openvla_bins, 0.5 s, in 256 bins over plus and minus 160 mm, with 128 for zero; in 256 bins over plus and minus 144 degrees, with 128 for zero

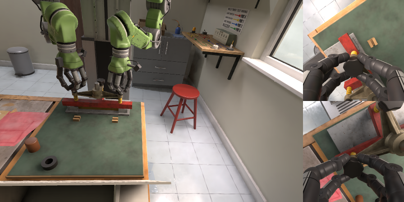R -323 -59 656, -11 83 55, 93 28 -23, 11, tips 19 -13 144, 18 14 145, -18 13 145, -18 -12 144. L -135 -49 681, -12 83 55, -48 44 -76, 12, tips 19 14 145, 18 -15 145, -18 -12 145, -18 12 144. Base. Camera 487, 12 -83 -55

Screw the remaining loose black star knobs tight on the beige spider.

128 128 128 122 174 158 0 128 115 134 128 149 139 128 148 139 128 109 138 127 128 128 122 174 158 1 129 140 134 128 110 137 128 113 136 128 143 136 128 128 128
